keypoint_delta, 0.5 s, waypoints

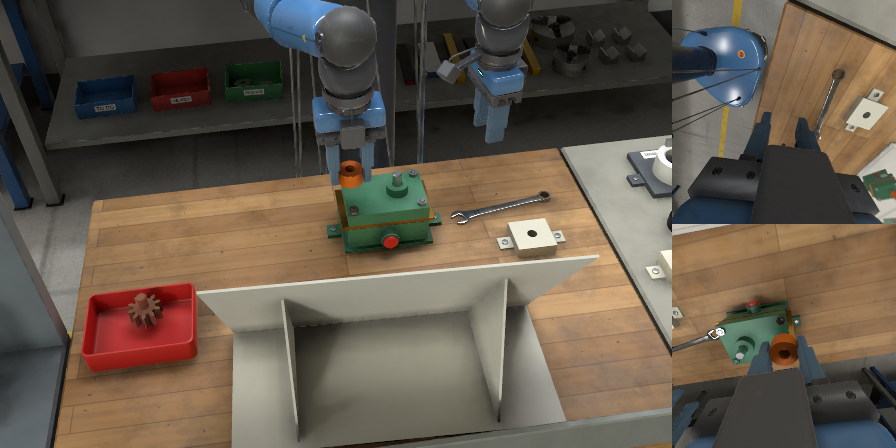R -8 707 835, -1 100 0, -99 -1 -13, 37. L 219 737 974, 0 100 0, 27 0 -96, 36. Base. Camera 839, -3 70 72, 100 4 0

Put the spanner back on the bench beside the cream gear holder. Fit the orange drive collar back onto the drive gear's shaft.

R569495519490500498510500501 B500500500
